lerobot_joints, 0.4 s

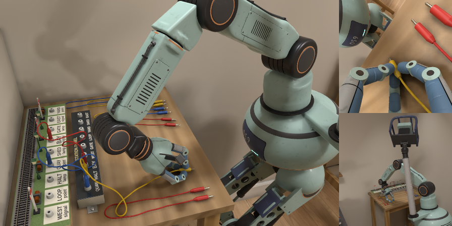R joints -18 44 84 3 86 8, 343 155 19, -69 -12 -71, 70 13 -70, 7, tips 0 -10 145, 11 6 146, -10 4 145. Torso joints 193. Base. Camera 557 744 612, -24 -80 -55, -96 29 0
{"j1.pos": -18.5, "j2.pos": 43.8, "j3.pos": 84.0, "j4.pos": 3.5, "j5.pos": 86.3, "j6.pos": 7.7, "grip.pos": 5, "thumb_x.pos": 0.0, "thumb_y.pos": -10.4, "thumb_z.pos": 144.9, "index_x.pos": 11.1, "index_y.pos": 5.7, "index_z.pos": 145.6, "middle_x.pos": -10.5, "middle_y.pos": 4.1, "middle_z.pos": 145.4, "t1.pos": 193.4, "forward.pos": 0.0, "left.pos": 0.0, "turn_left.pos": 0.0}

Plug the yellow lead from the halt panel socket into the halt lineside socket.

{"j1.pos": -18.9, "j2.pos": 38.5, "j3.pos": 90.8, "j4.pos": 2.6, "j5.pos": 77.7, "j6.pos": 8.2, "grip.pos": 0, "thumb_x.pos": 0.0, "thumb_y.pos": -2.9, "thumb_z.pos": 141.6, "index_x.pos": -1.4, "index_y.pos": -0.5, "index_z.pos": 139.0, "middle_x.pos": 2.4, "middle_y.pos": -1.8, "middle_z.pos": 138.5, "t1.pos": 193.4, "forward.pos": -0.1, "left.pos": 0.0, "turn_left.pos": 0.0}
